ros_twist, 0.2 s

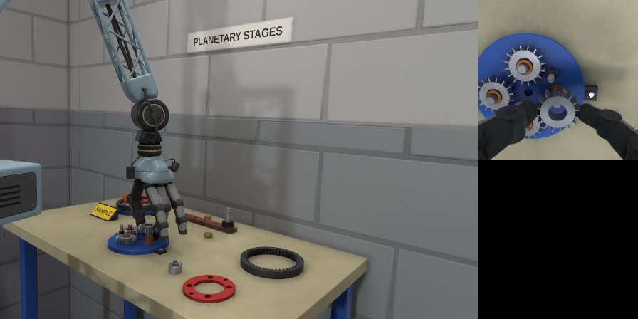R 545 -73 72, 2 0 -100, -34 -94 0, 42, tips 0 -35 175, 30 95 176, 0 31 178, -30 95 176. Base. Camera -239 -569 348, 94 31 -11, 32 -95 5

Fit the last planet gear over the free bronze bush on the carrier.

twist: {linear: {x: 0.005, y: 0.001, z: -0.022}, angular: {x: 0.02, y: -0.06, z: 0.00}}
gripper: {position: 0.028}
thumb: {thumb_x: 0.000, thumb_y: 0.000, thumb_z: 0.000}
index: {index_x: 0.000, index_y: 0.000, index_z: 0.000}
middle: {middle_x: 0.000, middle_y: 0.000, middle_z: 0.000}
ring: {ring_x: 0.000, ring_y: 0.000, ring_z: 0.000}
cmd_vel: {linear: {x: 0.000, y: 0.000}, angular: {z: 0.00}}
